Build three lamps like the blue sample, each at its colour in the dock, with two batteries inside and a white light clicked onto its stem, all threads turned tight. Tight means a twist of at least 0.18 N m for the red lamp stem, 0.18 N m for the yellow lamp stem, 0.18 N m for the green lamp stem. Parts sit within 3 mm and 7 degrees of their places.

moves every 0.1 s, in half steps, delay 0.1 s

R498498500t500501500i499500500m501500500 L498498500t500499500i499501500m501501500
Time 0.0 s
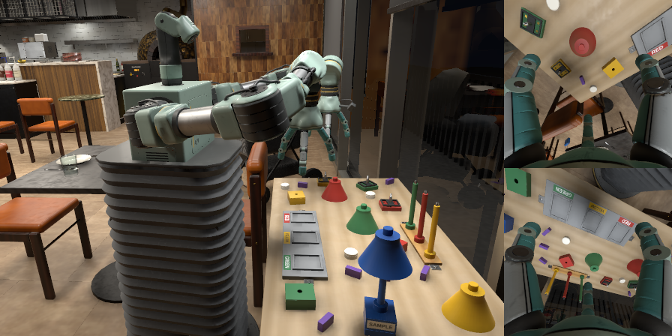C519 R534574483500600500521500598142t500418647i571541647m429541647e503530422 L567580571500600500479500402142t500582647i571459647m429459647e530533630

R492482490t500509500i492496500m508496500 L498490510t500491500i492505500m508505500
R485460475t500512500i490494500m510494500 L501478527t500488500i490506500m510506500
R469442447t500511500i491494500m509494500 L507488550t500489500i490505500m510505500
R452436420t500508499i491495499m509495499 L510516573t500492500i491505500m509505500
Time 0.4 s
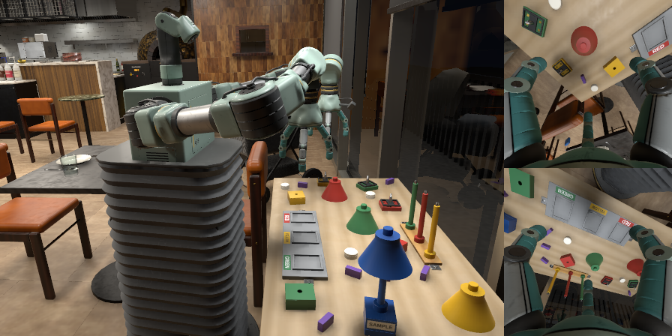C519 R533571481500600500521500598128t500428647i562536647m438536647e502529421 L567578574500600500480500402128t500572647i562464647m438464647e529533631

R440442397t500506500i491495500m509495500 L512552588t500494500i490505500m510505500
R433452383t500505500i491495500m509495500 L513576592t500495500i490506500m510506500
R430464377t500506500i490494500m510494500 L512590588t500495500i491506500m509506500
R429474372t500507500i490494500m510494500 L512598584t500493500i490506500m510506500
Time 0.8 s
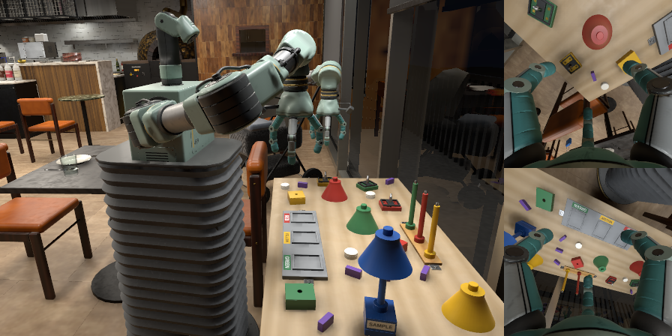C519 R524562464500600500521500598107t500436647i552530647m448530647e489523410 L570587587500600500479500402106t500564647i551470647m449470647e524536639

R429482372t500508500i490494500m510494500 L512600576t500492500i490506500m510506500
R429488372t500508500i490494500m510494500 L509602567t500492500i490506500m510506500
R429496374t500508500i490494500m510494500 L506594554t500492500i490506500m510506500
R430506377t500508500i490494500m510494500 L505586540t500492500i489506500m511506500
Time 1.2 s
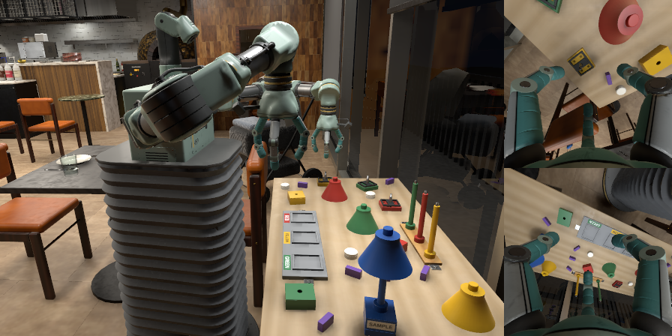C519 R512559443500600501521499598082t500446647i540523647m460523647e469523396 L572604600499600500479500402082t500555647i540477647m460477647e519544646

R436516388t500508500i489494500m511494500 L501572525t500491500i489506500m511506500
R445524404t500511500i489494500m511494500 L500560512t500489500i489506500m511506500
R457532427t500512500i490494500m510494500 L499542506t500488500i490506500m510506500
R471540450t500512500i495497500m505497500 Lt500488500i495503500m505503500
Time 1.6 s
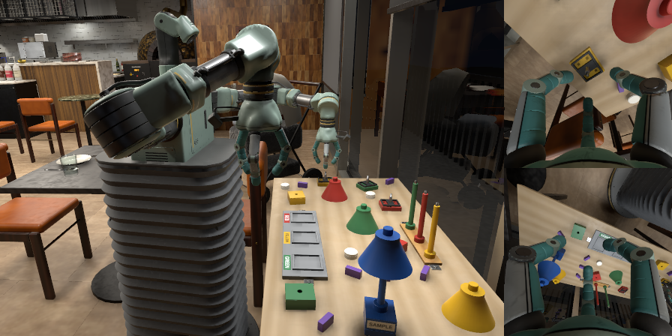C519 R502562425500600501521499598056t500457647i528516647m472516647e449527388 L572616604499600500480500402056t500543647i528484647m472484647e517550647

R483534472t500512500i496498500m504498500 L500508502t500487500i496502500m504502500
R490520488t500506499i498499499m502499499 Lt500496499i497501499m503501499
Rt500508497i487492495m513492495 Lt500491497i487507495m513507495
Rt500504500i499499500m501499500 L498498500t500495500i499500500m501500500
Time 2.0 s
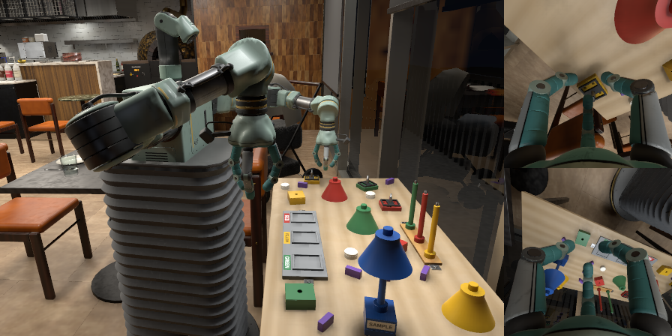C519 R499567420500600500521500598040t500469646i523513646m477513646e442531386 L573619604500600500480500402039t500531647i522487647m478487647e517552647

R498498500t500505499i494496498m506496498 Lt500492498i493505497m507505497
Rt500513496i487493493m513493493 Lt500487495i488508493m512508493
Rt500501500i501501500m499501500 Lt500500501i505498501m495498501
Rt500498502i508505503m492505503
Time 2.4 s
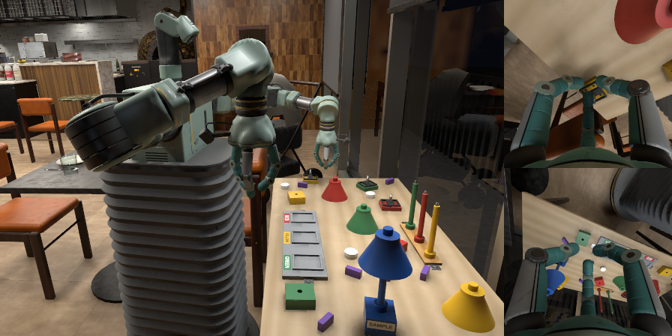C519 R499568420500600500521500598016t500479643i512507642m488507642e442531386 L573619604500600500480500402014t500519643i511494642m489494642e517552647

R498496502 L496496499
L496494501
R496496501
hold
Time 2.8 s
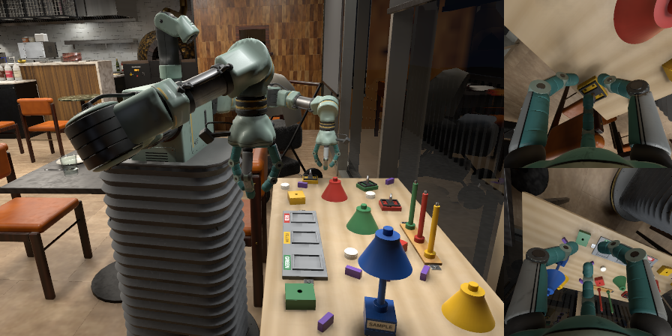C519 R499567420500600500521500598035t500474646i522513646m478513646e442531386 L572618604500600500479500402035t500525647i522488646m478488646e517552647

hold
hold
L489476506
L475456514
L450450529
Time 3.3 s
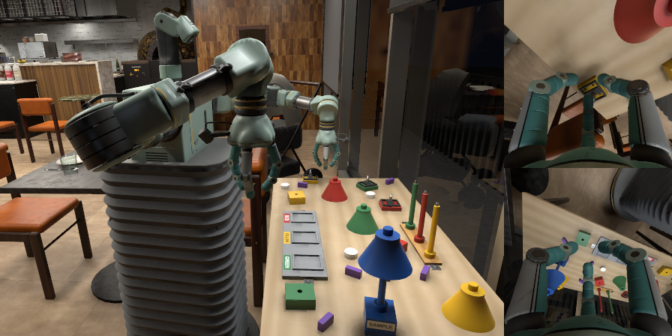C519 R499567420500600500521500598036t500474647i523513647m477513647e442531386 L572618604500600500479500402036t500525647i522488646m478488646e517551648

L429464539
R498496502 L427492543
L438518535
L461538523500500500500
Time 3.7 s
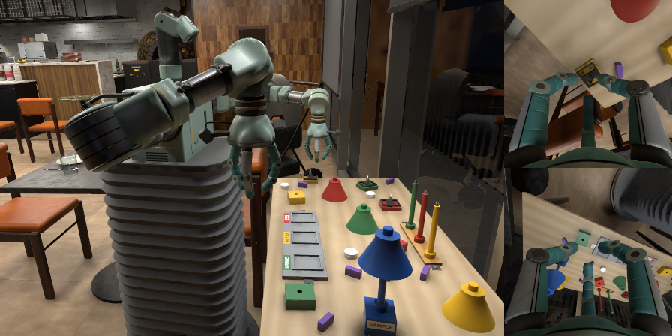C519 R499567420500600500521500598036t500474647i523513647m477513647e442531386 L563612610500600500479500402036t500525647i523488646m478488646e508548655

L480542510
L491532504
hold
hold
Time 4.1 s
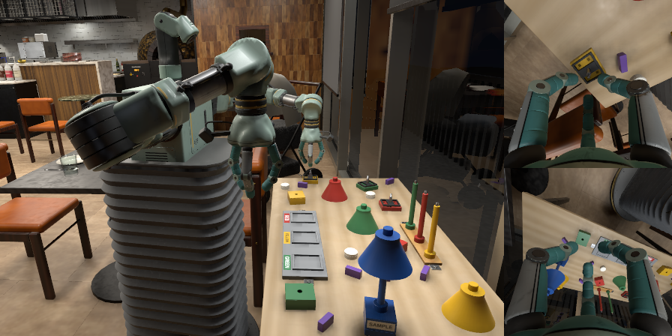C519 R499567420500600500521500598036t500474647i523513647m477513647e442531386 L558618613500600500479500402036t500525647i523488646m478488646e504551658

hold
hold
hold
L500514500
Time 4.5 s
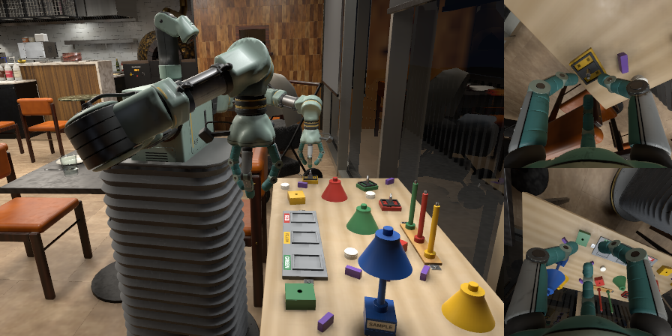C519 R499567420500600500521500598036t500474647i523513647m477513647e442531386 L558619613500600500480500402036t500525647i523488646m478488646e504551658

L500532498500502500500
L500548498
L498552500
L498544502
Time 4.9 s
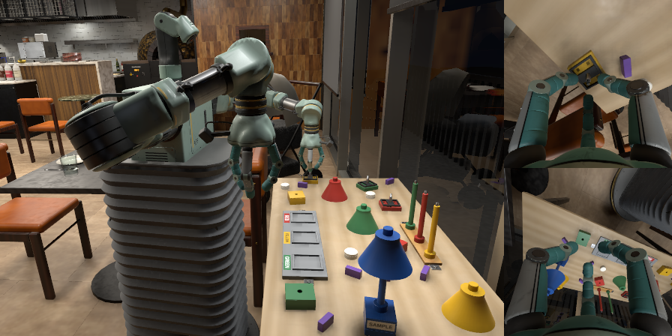C519 R499567420500600500521500598036t500474647i523513647m477513647e442531386 L558624613500600500479500402036t500525647i523488646m478488646e505552657

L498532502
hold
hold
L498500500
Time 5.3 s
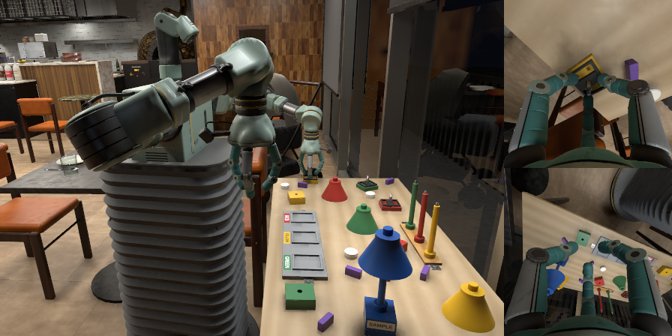C519 R499567420500600500521500598036t500474647i523513647m477513647e442531386 L558630613500600500479500402036t500525647i523488646m478488646e505555657

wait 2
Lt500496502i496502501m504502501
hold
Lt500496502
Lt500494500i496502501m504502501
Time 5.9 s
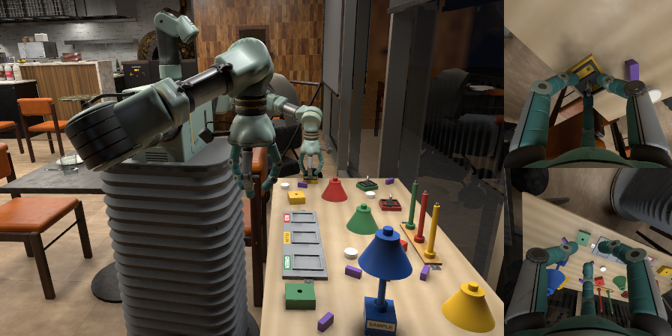C519 R499567420500600500521500598036t500474647i523513647m477513647e442531386 L558630613500600500479500402031t500523648i520489647m480489647e505555657

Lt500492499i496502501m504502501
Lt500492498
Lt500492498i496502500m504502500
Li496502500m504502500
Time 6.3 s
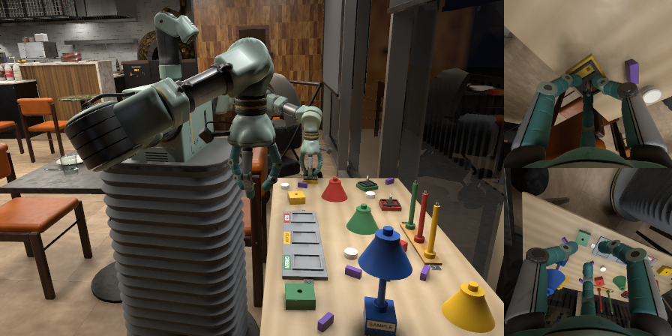C519 R499567420500600500521500598036t500474647i523513647m477513647e442531386 L558630613500600500479500402019t500515648i516491648m484491648e505555657

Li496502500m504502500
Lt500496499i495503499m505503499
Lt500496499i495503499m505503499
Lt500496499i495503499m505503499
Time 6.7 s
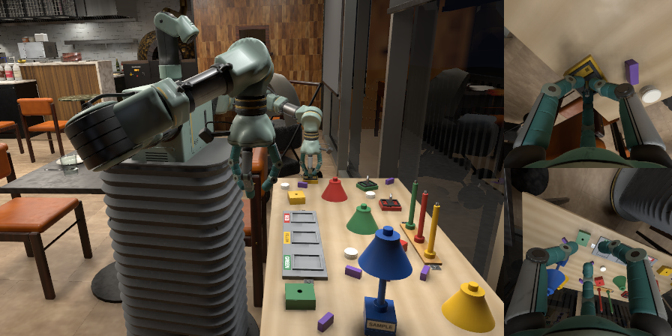C519 R499567420500600500521500598036t500474647i523513647m477513647e442531386 L558630613500600500479500402010t500510647i512493648m488493648e505555657

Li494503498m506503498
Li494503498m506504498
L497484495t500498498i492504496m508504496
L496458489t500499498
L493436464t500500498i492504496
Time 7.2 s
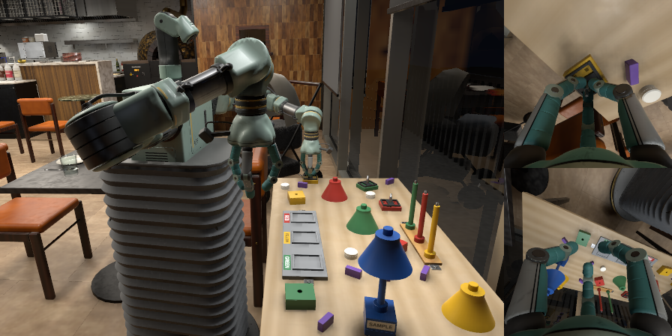C519 R499567420500600500521500598036t500474647i523513647m477513647e442531386 L558630613500600500479500402006t500509647i510494648m489494649e505555657

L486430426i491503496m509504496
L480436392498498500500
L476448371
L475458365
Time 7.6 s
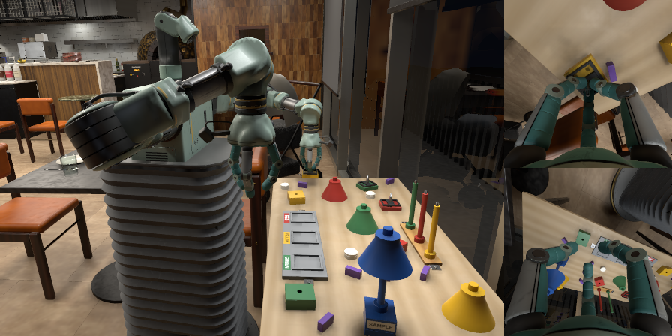C519 R499567420500600500521500598036t500474647i523513647m477513647e442531386 L556620603500600500479500402006t500511646i510496648m490495648e509552654

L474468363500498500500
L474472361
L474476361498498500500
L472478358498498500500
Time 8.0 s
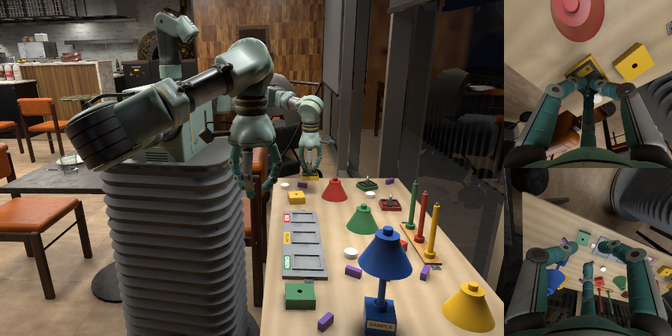C519 R499567420500600500521500598036t500474647i523513647m477513647e442531386 L553614580500600500480500402006t500511646i510496648m490496648e521552643

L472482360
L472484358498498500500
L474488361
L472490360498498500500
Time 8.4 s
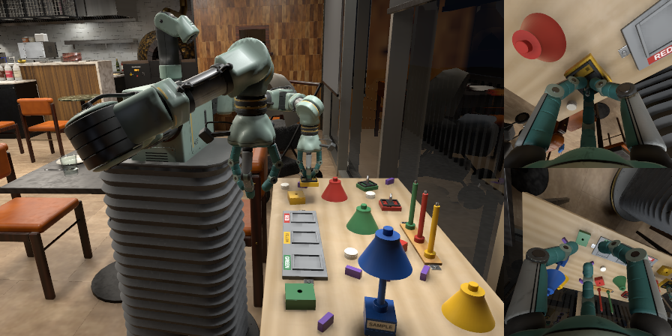C519 R499567420500600500521500598036t500474647i523513647m477513647e442531386 L548612557501600499481499402006t500511646i510496648m490496648e533553626

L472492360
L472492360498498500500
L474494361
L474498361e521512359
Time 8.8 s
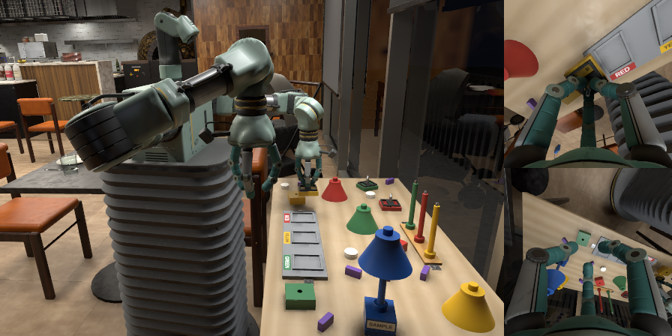C519 R499567420500600500521500598036t500474647i523513647m477513647e442531386 L544611533501600499482499402006t500511646i510496648m490496648e541554604

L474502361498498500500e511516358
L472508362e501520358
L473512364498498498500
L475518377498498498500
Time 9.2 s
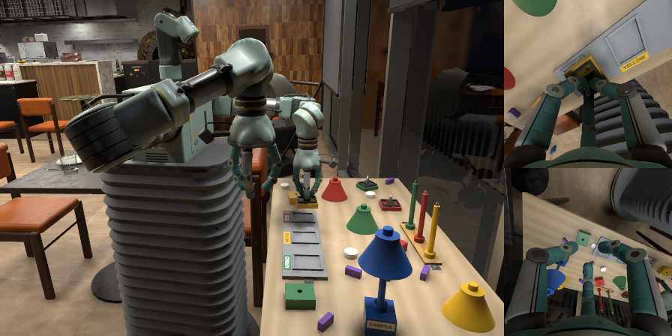C519 R499567420500600500521500598036t500474647i523513647m477513647e442531386 L540611510500600499483499401006t500511646i510496648m490496648e544556581

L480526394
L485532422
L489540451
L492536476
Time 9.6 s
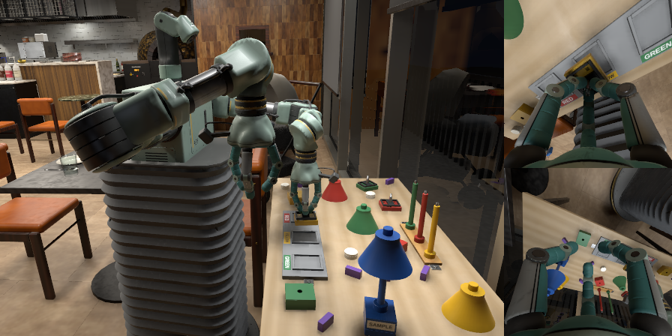C519 R499567420500600500521500598036t500474647i523513647m477513647e442531386 L536616490501600499484499401006t500511646i510496648m490496648e541559562

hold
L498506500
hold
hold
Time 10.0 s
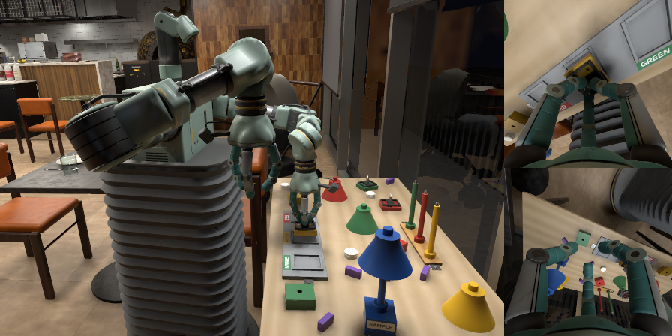C519 R499567420500600500521500598036t500474647i523513647m477513647e442531386 L536621487501600498484498401006t500511646i510496648m490496648e540562559

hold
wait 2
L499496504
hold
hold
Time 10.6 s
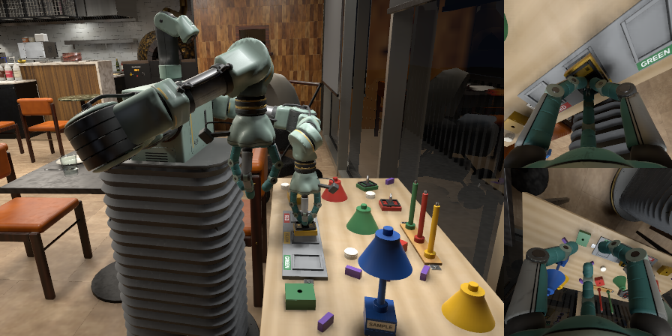C519 R499567420500600500521500598036t500474647i523513647m477513647e442531386 L536621487501600498484498401006t500511646i510496648m490496648e540562559

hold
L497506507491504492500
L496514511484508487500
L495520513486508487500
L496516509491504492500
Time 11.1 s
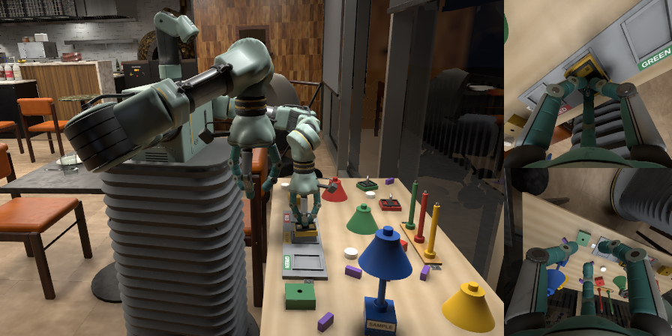C519 R499567420500600500521500598036t500474647i523513647m477513647e442531386 L536622488504600494482495402006t500511646i510496648m490496648e540564561

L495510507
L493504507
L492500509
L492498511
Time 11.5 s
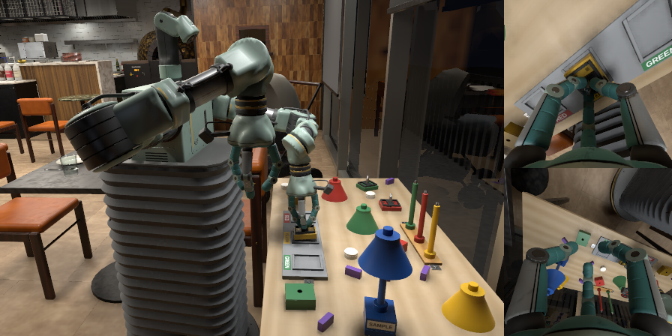C519 R499567420500600500521500598036t500474647i523513647m477513647e442531386 L535625489507599491480492402006t500511646i510496648m490496648e540566564

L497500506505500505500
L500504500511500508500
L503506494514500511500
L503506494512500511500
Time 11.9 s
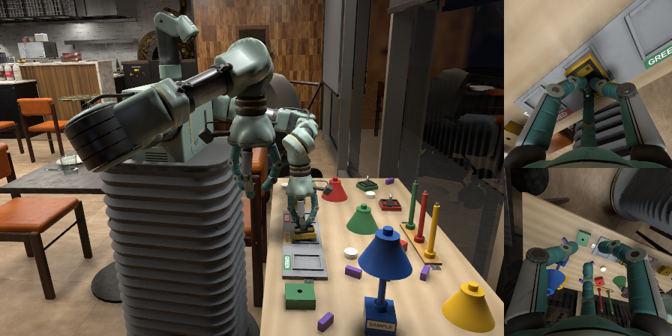C519 R499567420500600500521500598036t500474647i523513647m477513647e442531386 L535625490506600493480494402006t500512646i510496648m490496648e540566564

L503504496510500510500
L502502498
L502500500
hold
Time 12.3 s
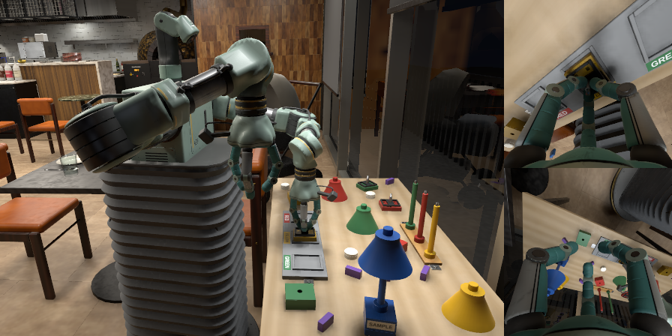C519 R499567420500600500521500598036t500474647i523513647m477513647e442531386 L536627489500600499481499402006t500512646i510496648m490496648e539565559

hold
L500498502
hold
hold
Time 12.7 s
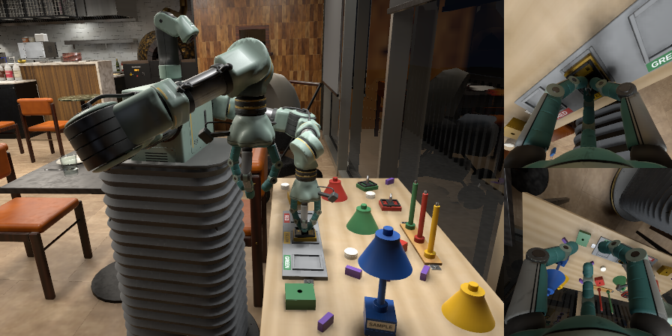C519 R499567420500600500521500598036t500474647i523513647m477513647e442531386 L536627488500600500480500402006t500512646i510496648m490496648e539565559

Lt500499500i498500499m502500499
L500494502t500499500i500500501m501500500
L499470504t500502500i501499500m499499500e502488498
L498440508t500503500i502499500m498499500e506470499
L503420539500504500500t500504499i503498499m497498499
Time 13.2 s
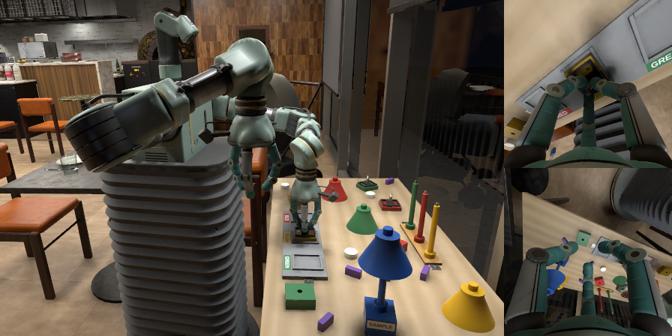C519 R499567420500600500521500598036t500474647i523513647m477513647e442531386 L536626488500600500481500402009t500513647i511496649m489496649e539565559

L504418574500506500500t500508500i508495499m492495499
L509436610500508500500t500513500i512492499m488492499
L512452629500508500500t500509500i510493499m490493499
L512468639502508500500i506495499e510480630
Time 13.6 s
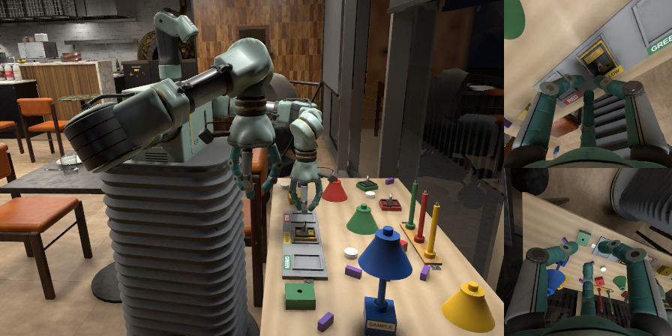C519 R499567420500600500521500598036t500474647i523513647m477513647e442531386 L537614498500600499478499402024t500521646i517492647m483492647e543557568

L513478643502508500500i502498500m498498500
L513484643502508500500m500499500
L513488645500508500500
L513492645500508500500
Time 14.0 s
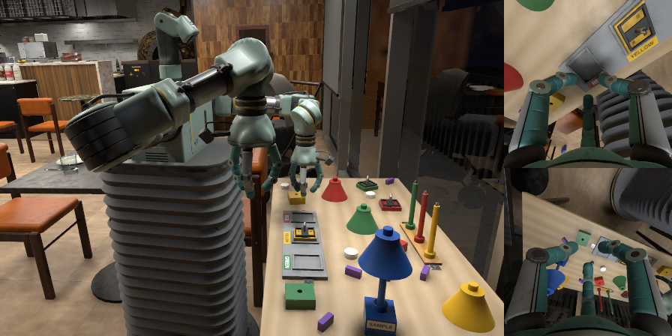C519 R499567420500600500521500598036t500474647i523513647m477513647e442531386 L540610521500600500473500404037t500526646i523487647m477487647e544554591

L513496645500508500500
L513500645502508500500
L513502645502508500500e444494630
L511504645502508500500
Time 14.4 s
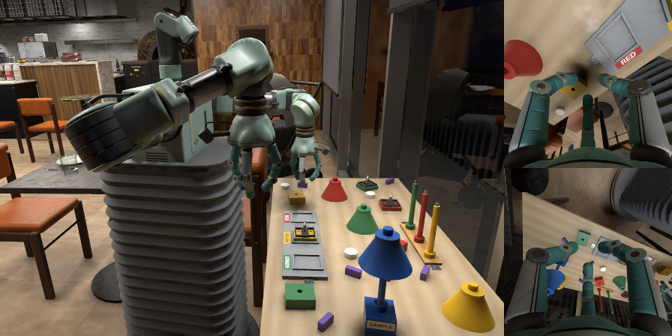C519 R499567420500600500521500598036t500474647i523513647m477513647e442531386 L542609544500600499469500405037t500526646i523487647m477487647e538551615

L511506643500508500500
L513512643500508500500
L513516643500508500500
L512522641500508500500
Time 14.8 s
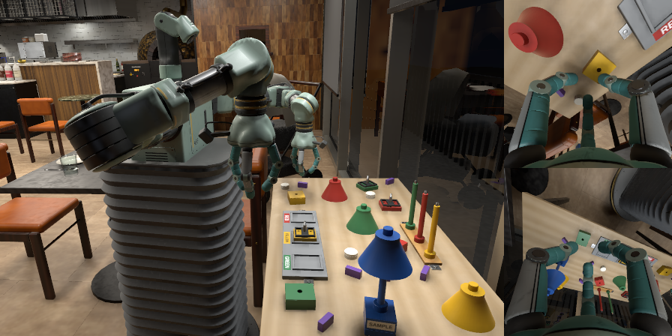C519 R499567420500600500521500598036t500474647i523513647m477513647e442531386 L545610568500600500465500407037t500526646i523487647m477487647e527550636

L511528633500508500500
L511534614
L508540593502504500500
L504546562
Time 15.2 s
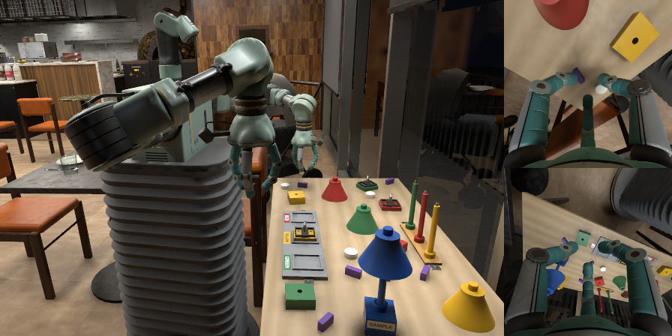C519 R499567420500600500521500598036t500474647i523513647m477513647e442531386 L547615590500600499460499408037t500526646i523487647m477487647e513550651

L501546535
L499534514
hold
hold
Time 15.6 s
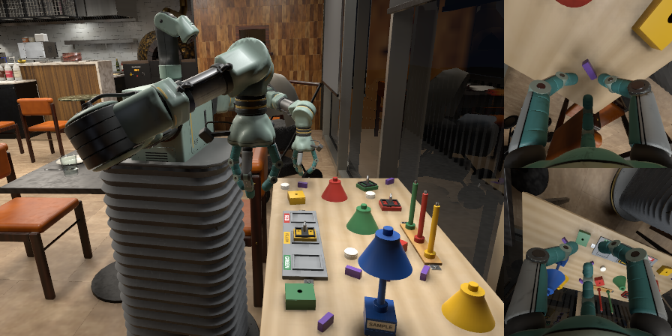C519 R499567420500600500521500598036t500474647i523513647m477513647e442531386 L548623598500600500459500409037t500526646i523487647m477487647e508553655

hold
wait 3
L498498498
hold
L498498498
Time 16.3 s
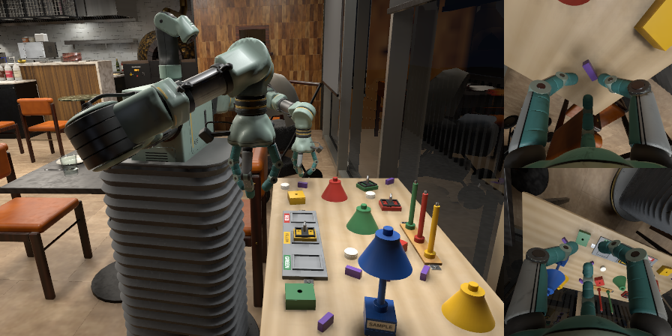C519 R499567420500600500521500598036t500474647i523513647m477513647e442531386 L548623598500600500460500409037t500526646i523487647m477487647e508553655

hold
hold
L498514500
L498532498498500500500
L498548498
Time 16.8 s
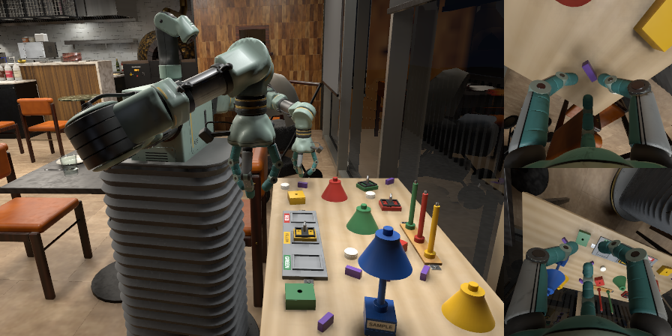C519 R499567420500600500521500598036t500474647i523513647m477513647e442531386 L548624598500600500460500409037t500526646i523487647m477487647e508553655

L498554500
L498546500
L498532502
L498516500
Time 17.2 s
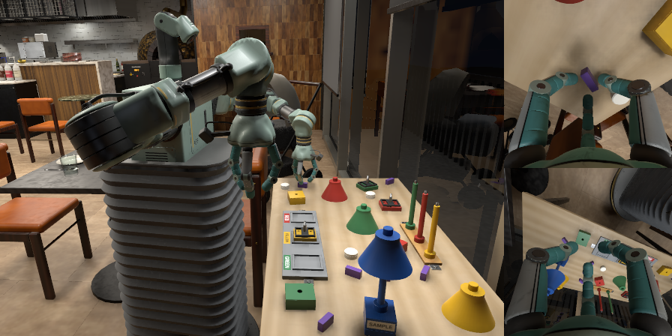C519 R499567420500600500521500598036t500474647i523513647m477513647e442531386 L548632597500600499460499409037t500526646i523487647m477487647e509557654

hold
hold
L498498502
hold
hold
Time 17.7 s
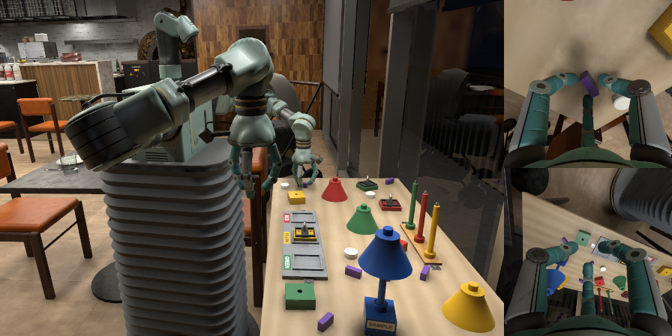C519 R499567420500600500521500598036t500474647i523513647m477513647e442531386 L548635597500600499460499409037t500526646i523487647m477487647e509558653

hold
Lt500497501i497501500m502502500
hold
Lt500497501m502501500
Lt500497501i497502501m503501501
Lt500497501
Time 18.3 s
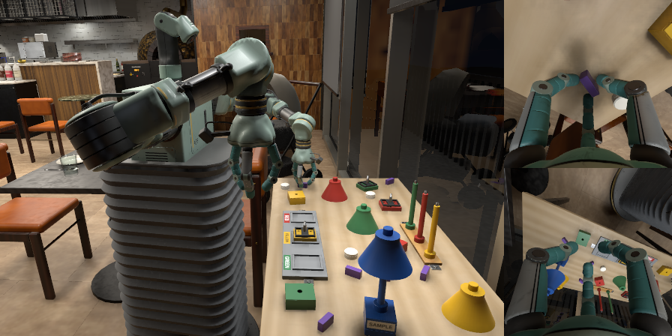C519 R499567420500600500521500598036t500474647i523513647m477513647e442531386 L548635597500600499460499409031t500523647i520488647m479488647e509558654

Lt500497501m503501501
Lt500496500i496502499m503502500
Lt500495499i496502499m504502499
Lt500494499i496502499m504503499
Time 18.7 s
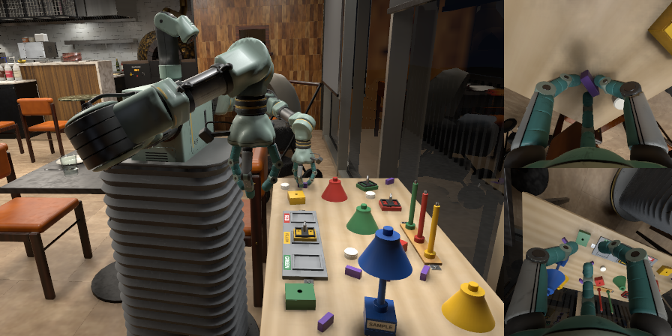C519 R499567420500600500521500598036t500474647i523513647m477513647e442531386 L548635597500600499460499409024t500519648i517490648m482490648e509558654

Lt500495499i496503499m504503499
Lt500495499m504503499
Lt500494499i497504499m504504499
Lt500493498i497505498m504505498
Lt500492497i497506498m504506497
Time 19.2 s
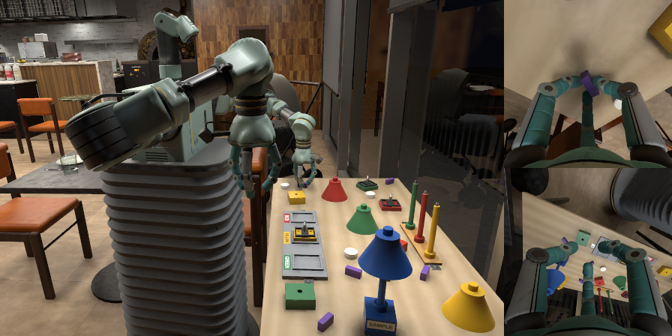C519 R499567420500600500521500598036t500474647i523513647m477513647e442531386 L548635597500600499460499409019t500517649i515490648m485490648e509558654

L497484495500502500500t500490495i496507497m504507497
L496456489500506500500
L494434468500516500500
L489428439500528500500
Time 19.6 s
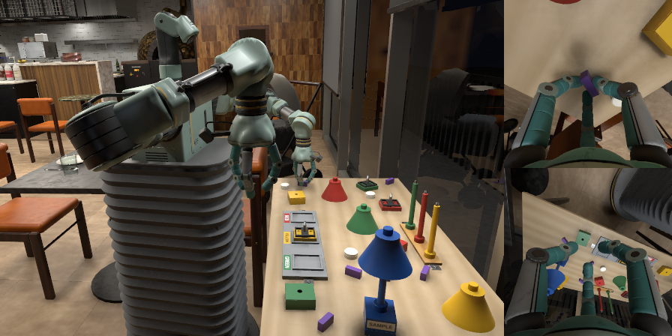C519 R499567420500600500521500598036t500474647i523513647m477513647e442531386 L548631596500600499458499409018t500516648i515491647m486491647e509557654

L483436407500540500500
L478444384500546500500
L476452371500548500500
L476458363500546500500
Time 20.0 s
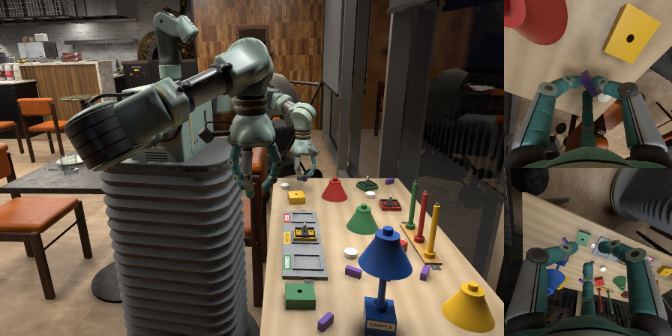C519 R499567420500600500521500598036t500474647i523513647m477513647e442531386 L546621581500600499439500421018t500516648i515491647m486491647e516554648

L474464361500546500500
L472468360498544500500
L474470359498544500500
L474474359498542500500
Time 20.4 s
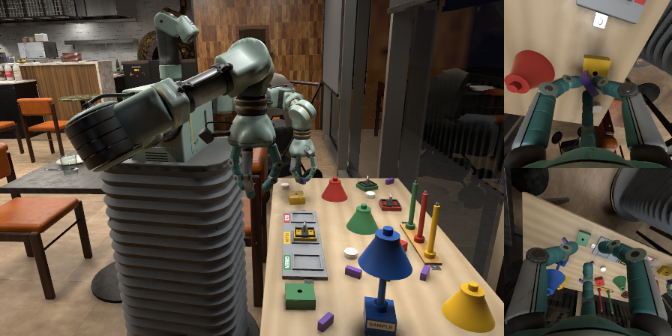C519 R499567420500600500521500598036t500474647i523513647m477513647e442531386 L541615558500600499421500439018t500516648i515491647m486491647e530552630

L475476357498542500500
L472480358498542500500
L472484358498542500500
L474486359498542500500
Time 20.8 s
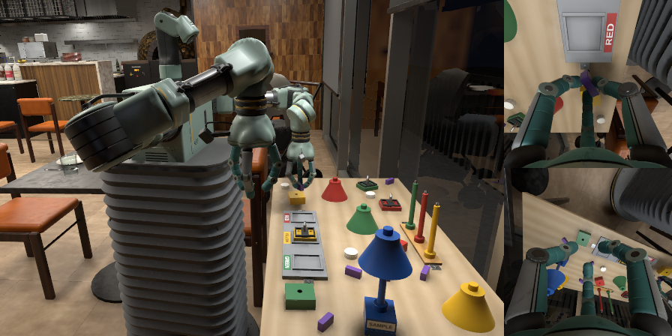C519 R499567420500600500521500598036t500474647i523513647m477513647e442531386 L537612534500600499408499460018t500516648i515491647m486491647e541549608

L474490359498544500500
L474494359498546500500
L474500361498546500500e499500357
L475508367498546500500e490510364
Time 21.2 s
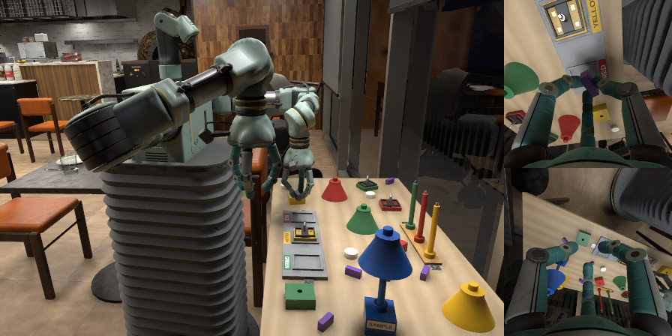C519 R499567420500600500521500598036t500474647i523513647m477513647e442531386 L533611510499600499401499485018t500516648i515491647m486491647e544547583

L478522384498540500500e485518385
L483536409498530500500
L487550440498518500500
L492554468
